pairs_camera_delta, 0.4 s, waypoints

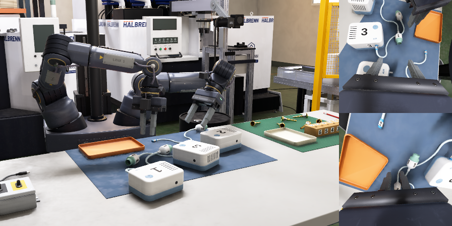R -76 64 1377, -6 100 4, 94 8 -34, 24. L 96 30 1435, -48 84 -23, -65 -17 74, 71. Camera 466, 0 -97 -24

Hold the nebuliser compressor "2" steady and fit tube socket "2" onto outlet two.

R: position x=+29 y=-8 z=+117 rotation rx=-2.3 ry=+27.3 rz=+8.9 grip=+3 | L: position x=+33 y=-27 z=+125 rotation rx=+3.9 ry=+1.0 rz=-4.4 grip=-9
